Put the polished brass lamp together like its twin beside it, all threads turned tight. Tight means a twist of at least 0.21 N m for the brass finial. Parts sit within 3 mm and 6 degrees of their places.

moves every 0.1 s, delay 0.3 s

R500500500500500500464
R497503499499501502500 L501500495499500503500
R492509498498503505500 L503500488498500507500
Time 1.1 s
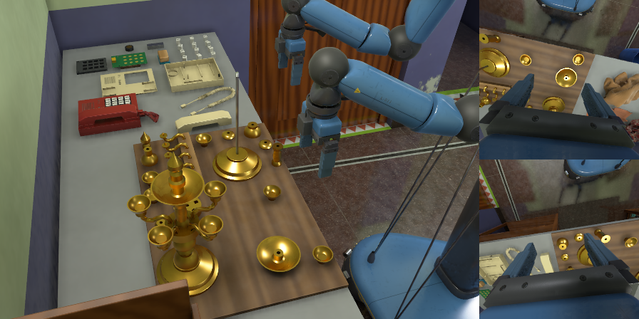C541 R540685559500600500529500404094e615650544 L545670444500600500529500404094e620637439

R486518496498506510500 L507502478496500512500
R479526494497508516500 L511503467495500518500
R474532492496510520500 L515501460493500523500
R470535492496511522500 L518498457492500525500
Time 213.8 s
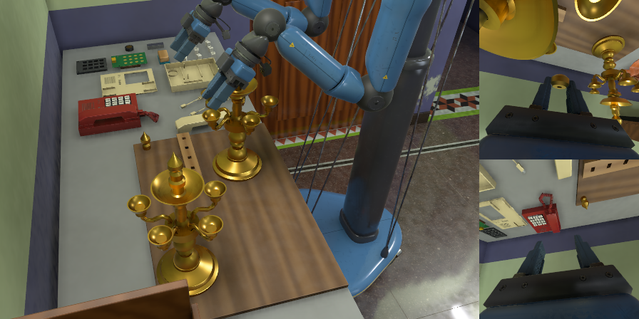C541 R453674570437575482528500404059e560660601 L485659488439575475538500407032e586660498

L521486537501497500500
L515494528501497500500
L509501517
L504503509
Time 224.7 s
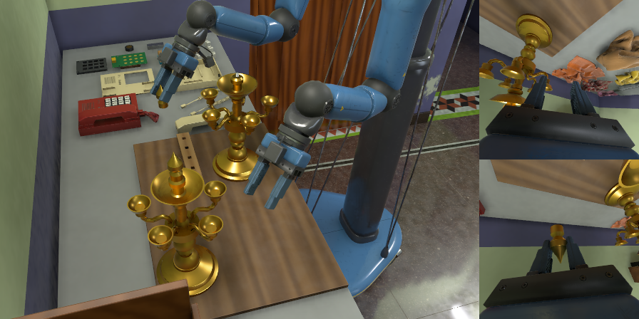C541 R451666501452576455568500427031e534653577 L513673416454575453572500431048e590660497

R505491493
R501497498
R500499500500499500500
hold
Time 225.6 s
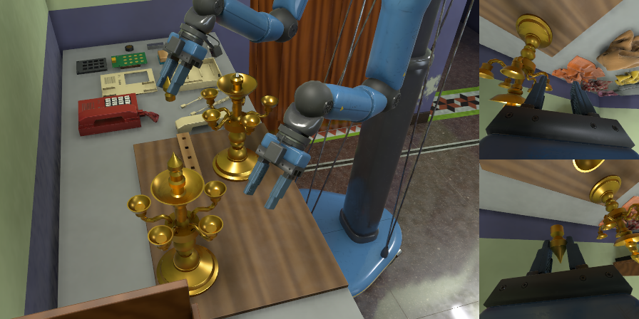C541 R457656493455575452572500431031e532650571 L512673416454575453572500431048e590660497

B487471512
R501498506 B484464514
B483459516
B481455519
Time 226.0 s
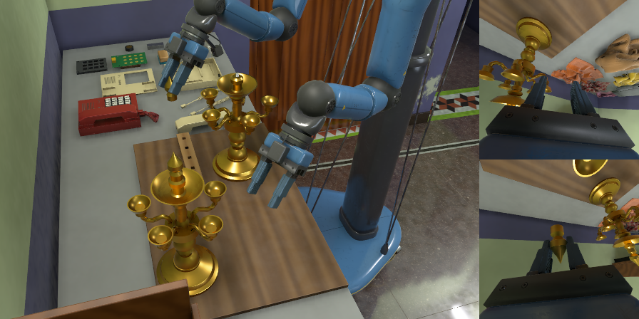C541 R458657494456576452573500432031e533650575 L515674418455576452573501432048e592660502

B480453520
B480452520
B481453520
B481456519
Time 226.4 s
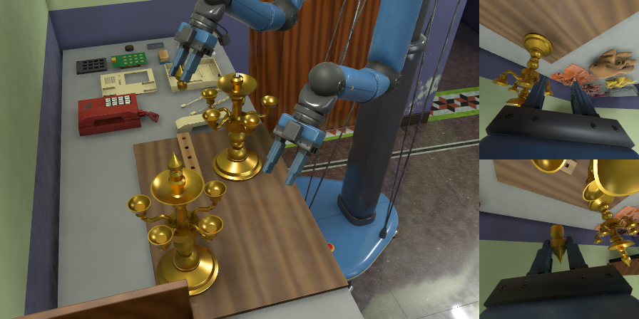C541 R463656506457575450576500435031e534650591 L523673433457575450576500435048e597660520

B483460517
B485464515
B488471512
B490479509
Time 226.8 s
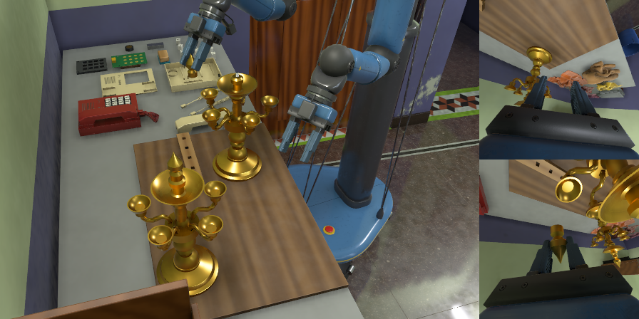C541 R469656521461575447580500440031e534650609 L533673451460575448580500440048e601660543

B494487506
B498494503
hold
hold
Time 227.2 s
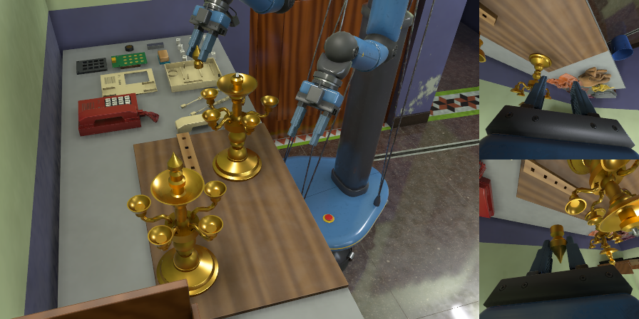C541 R472656533463575445583500444031e534650621 L540673466462575446582500443048e604660557

hold
L500499501
hold
hold
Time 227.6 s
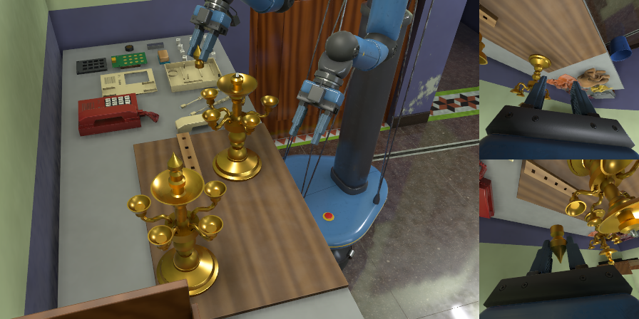C541 R472656532463576446583500444031e534650623 L540674466463575446583500444048e604660559

hold
hold
hold
R506496494500498500500
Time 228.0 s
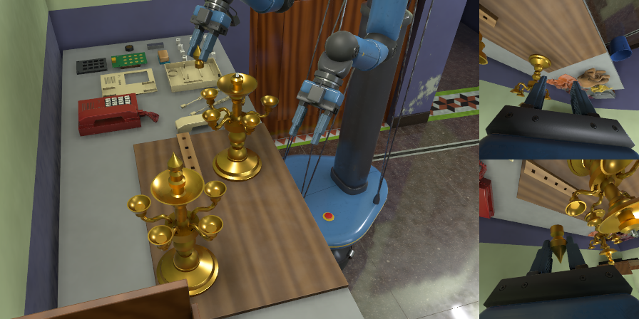C541 R472656533463575446583500444031e534650623 L540673466463575446583500444048e604660559

R514492489500495500500
R524486481500491500500
R531482474500489500500
R536480469500487500500
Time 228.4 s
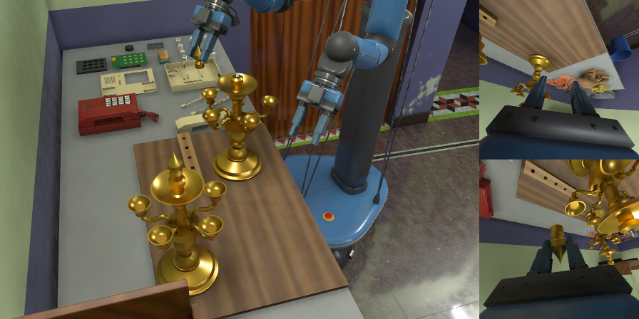C541 R473656532464576446583500444031e534650622 L540674466463575446583500444048e604660559

R537480468500486500500
R534482472500487500500
R529486476500489500500
R520495484500493500500
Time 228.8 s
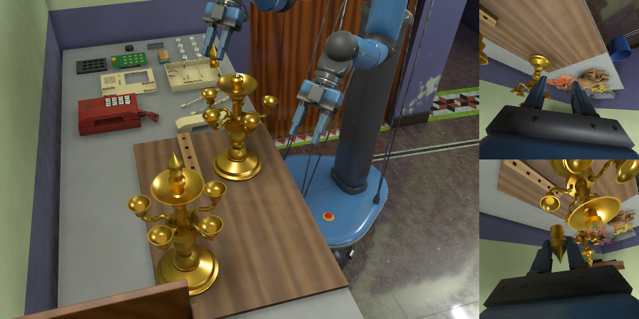C541 R486649521473576440591500459031e535647616 L540673466463575446583500444048e604660559

R512502491499496500500
R505503496499498500500
hold
hold
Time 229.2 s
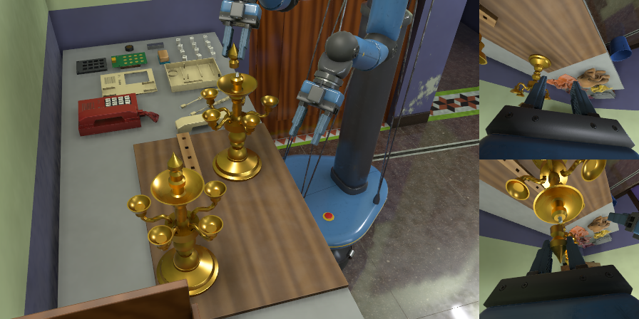C541 R498644511482576437596500473031e536643609 L540673466463575446583500444048e604660559

hold
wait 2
R500498501
hold
hold
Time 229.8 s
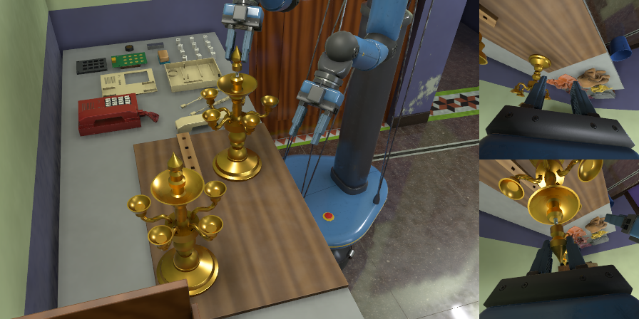C541 R500645509484575436597500475031e536643609 L540673466463575446583500444048e604660559

hold
R500501500
R501503500
R501505500
R500505501
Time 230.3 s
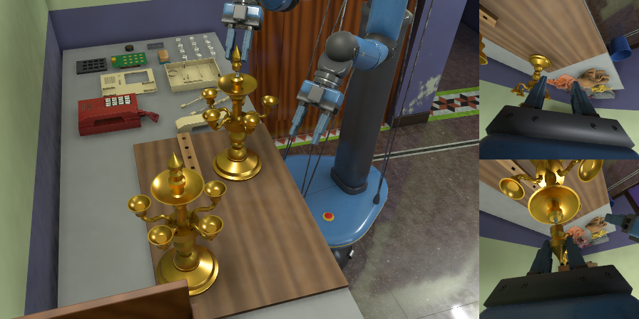C541 R500644510484575436597500475031e536643609 L540673466463575446583500444048e604660559

R500505501
R500505501
R500505500
R500505500
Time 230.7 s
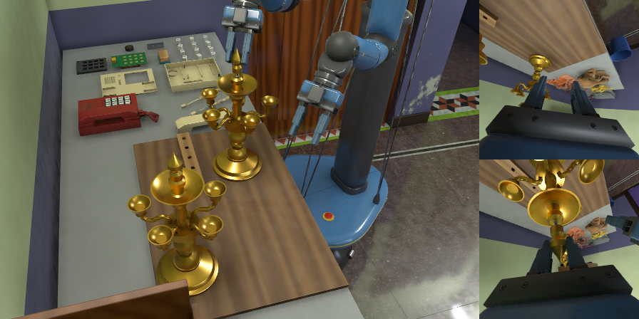C541 R500647510484575436597500475031e537644609 L540673466463575446583500444048e604660559

R501506500
R500505501
R500500500
hold
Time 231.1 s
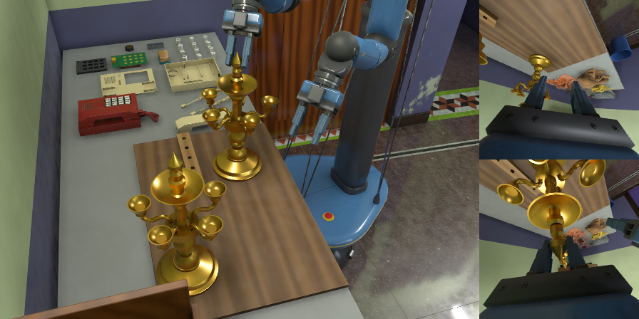C541 R500649510484575436597500476031e537645610 L540673466463575446583500444048e604660559

hold
hold
hold
hold
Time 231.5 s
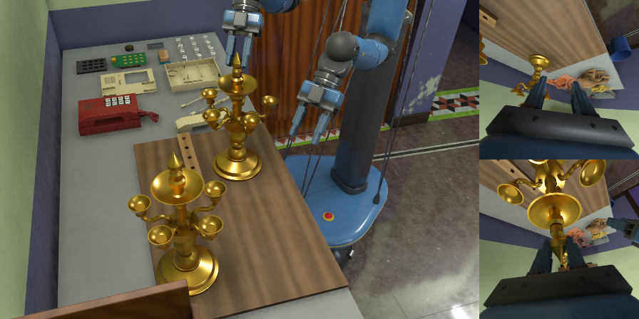C541 R500649509484575436597500475031e537645610 L540674466463575446583500444048e604660559

R500500501500500500511
hold
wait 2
R500500500501500500500
R500501500508500498500
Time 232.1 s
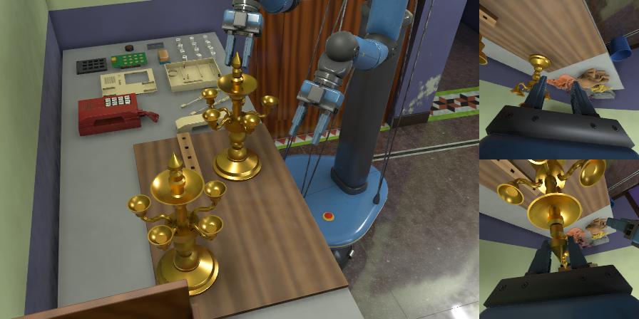C541 R500649510484575436597500475034e537645611 L540673466463575446583500444048e604660559

R500503501517499495500
R501503502522496495500
R502503502524491495500
R502502503524485496500
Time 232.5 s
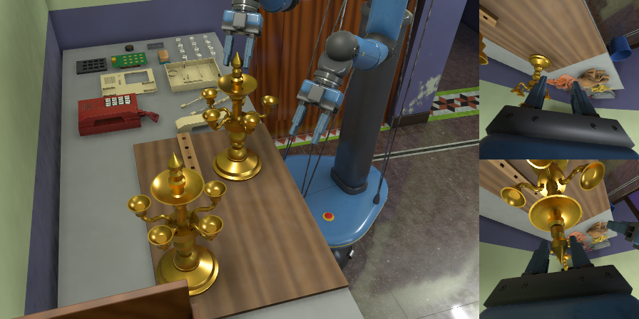C541 R500649510485581443597500475042e537643608 L540673466463575446583500444048e604660559

R501501504523479498500
R501501504523473500500
R501500504523467502500
R501499503515462503500
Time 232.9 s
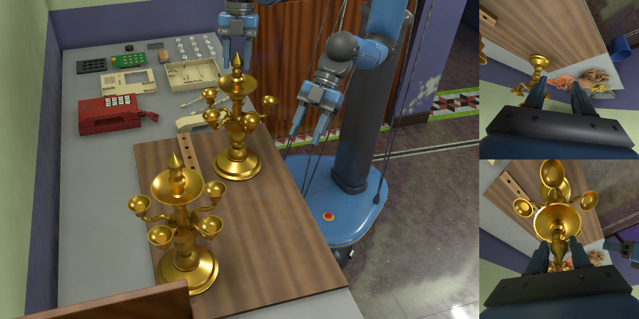C541 R500651511498596474600500493042e531630595 L540673466463575446583500444048e604660559

R500500501506458502500
R500501501501456501500
R500499501499456500460
R500500501499470500500
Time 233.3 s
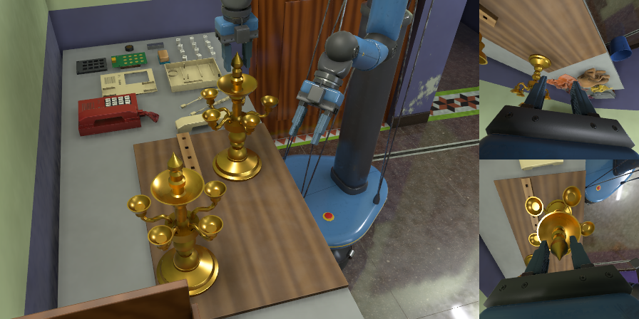C541 R500651512501600500593499536042e528614584 L540673466463575446583500444048e604660559

R500500500500488500500
hold
hold
hold
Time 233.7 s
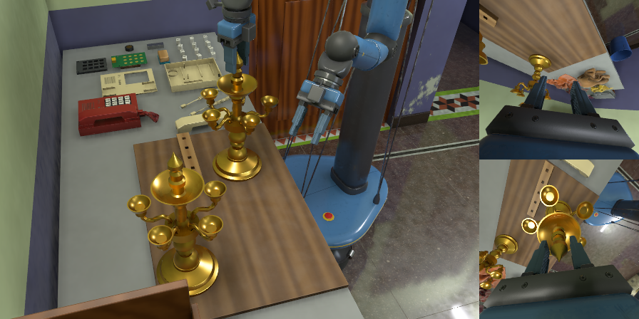C541 R500651512500600500558500582042e529614584 L540673466463575446583500444048e604660559

R500500500500502500500
R500500500500519500500
R500500500500541500500
R500500500500553500500
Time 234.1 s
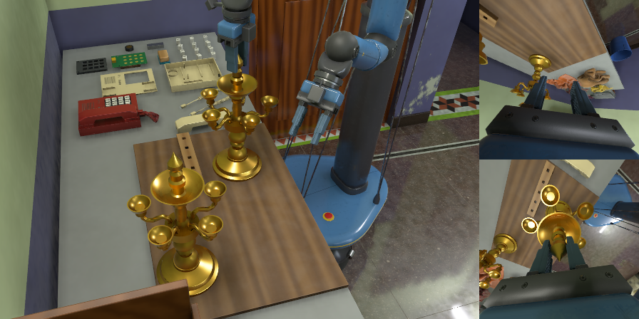C541 R500651512500600501556499583031e529614583 L540673466463575446583500444048e604660559

R500500500500555501500
R500500500500556501500
R500500500500556501500
R500500500500556501500
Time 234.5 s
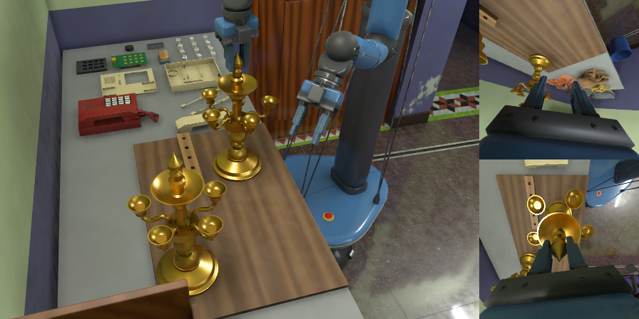C541 R500651512500600501594499535031e529614584 L540673466463575446583500444048e604660559

R499500500501556501500
R499500500501557501500
R499500500501556501500
R499500500501556501500
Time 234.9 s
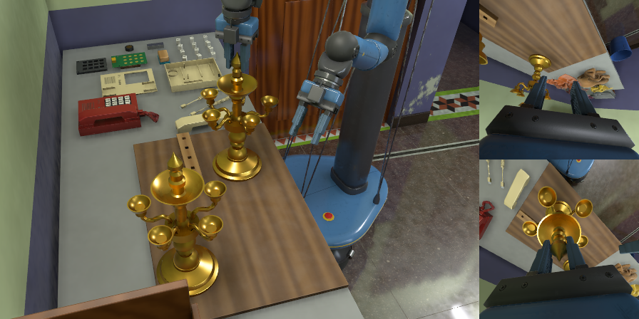C541 R501651512501600500588499453031e529614584 L540673466463575446583500444048e604660559

R499500500501556501500
R499500500501556501500
R499500500502556501500
R499500501502556501500
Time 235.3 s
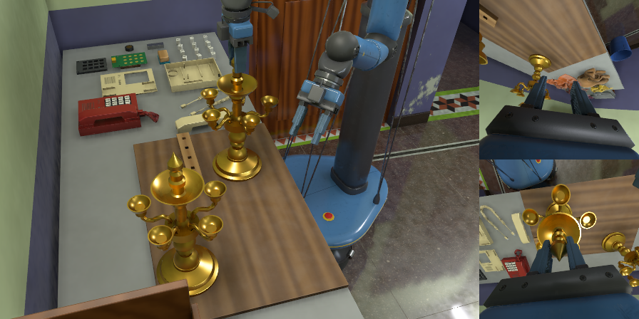C541 R501651512501600500524499403031e528614584 L540673466463575446583500444048e604660559

R499500501502556501500
R499500501502556500500
R499500501501556500500
R499500501501556500500
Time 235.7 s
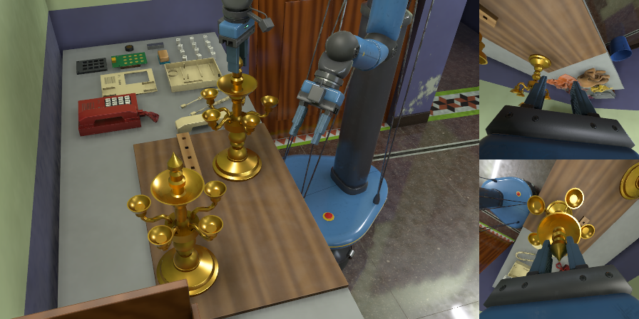C541 R501652512500600499443500418031e529615584 L540673466463575446583500444048e604660559

R499500501501555500500
R500500501501537500500
R500500501500515500500
hold
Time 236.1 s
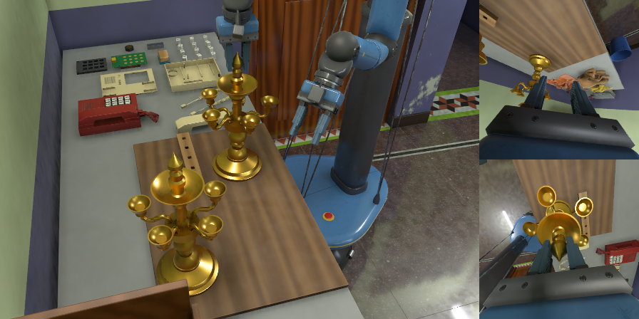C541 R501652512500600500401500488031e529614584 L540673466463575446583500444048e604660559

hold
R500500501500499500511
hold
hold
hold
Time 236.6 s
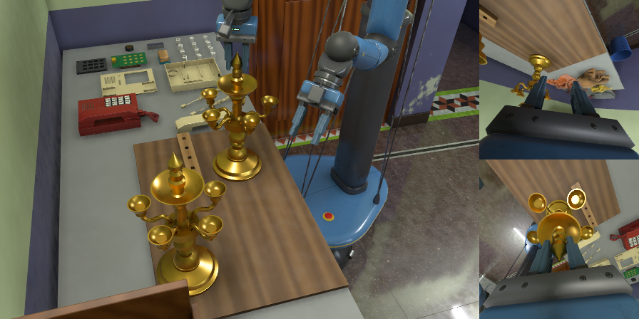C541 R500652512500600500401500512031e529614584 L540673466463575446583500444048e604660559

hold
hold
hold
hold
R500499500500499500500
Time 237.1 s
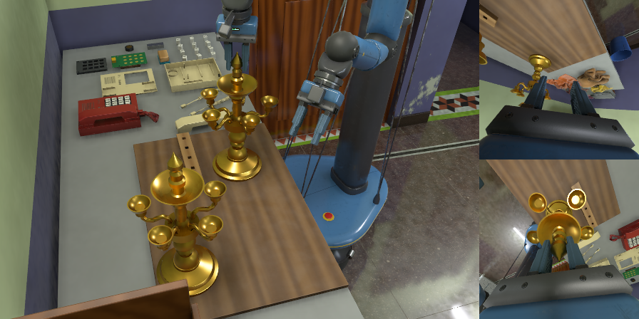C541 R500652512500600500401500511031e529614584 L540673466463575446583500444048e604660559

R500499500500480500500
R500499500500457499500
R500500500500445499500
R500500500500442500500
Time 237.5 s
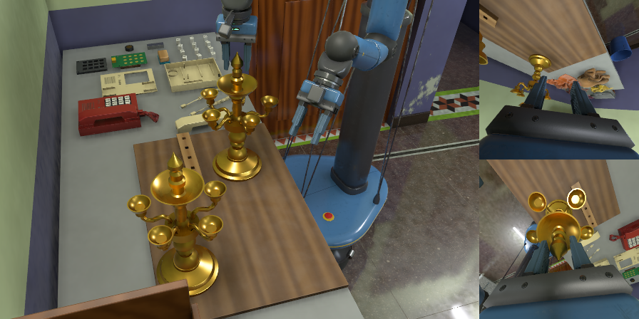C541 R500652512500600500400500507042e529614584 L540673466463575446583500444048e604660559

R500500500500441500500
R501499500500441499500
R501499501500441499500
R500500501499441500500
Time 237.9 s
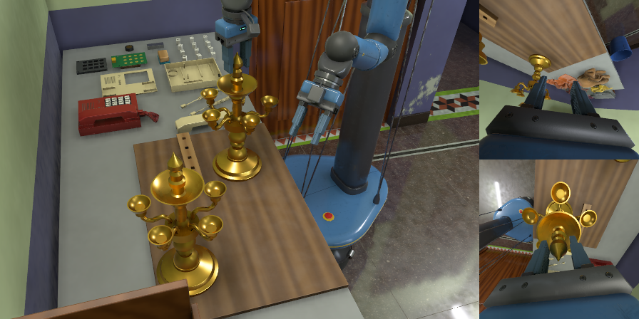C541 R500652512500600501420500440042e529614583 L540673466463575446583500444048e604660559

R500500500499442500500
R500500500500442499500
R500500500500441499500
R500500500500441500500
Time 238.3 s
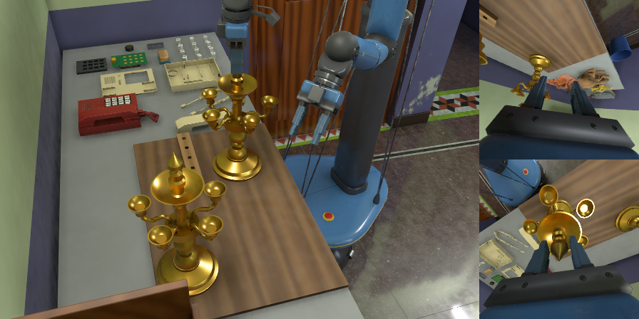C541 R500652512500600500507500400042e529614584 L540673466463575446583500444048e604660559

R500499500500441500500
R500499500500442500500
R500499501500442500500
R501500501500441499500
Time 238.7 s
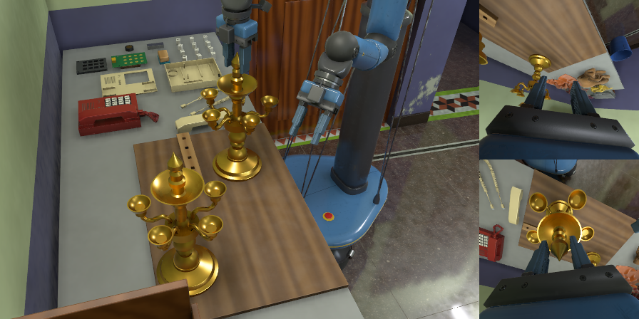C541 R500652512500600500582500443042e529614584 L540673466463575446583500444048e604660559

R501500500500441499500
R500500500500441500500
R500500500500442500500
R500500500500442499500
